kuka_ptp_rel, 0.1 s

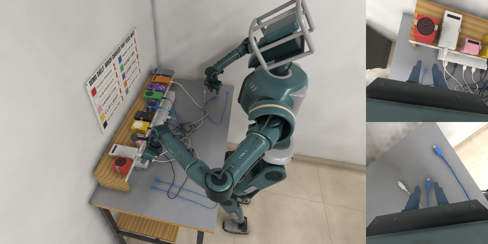R joints 49 75 -78 118 58 -91 159, 309 -408 61, -13 -36 -93, -93 37 -1, 34. L joints 81 64 -84 104 68 -70 44, 534 322 204, 43 0 -90, 0 -100 0, 28. Torso joints 427. Base. Camera 218 894 1060, 17 -69 -71, -97 -23 -1

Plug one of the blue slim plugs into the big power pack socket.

R: PTP_REL {A1 -0.58, A2 -0.69, A3 -0.30, A4 -0.84, A5 -0.64, A6 0.51, A7 0.33}
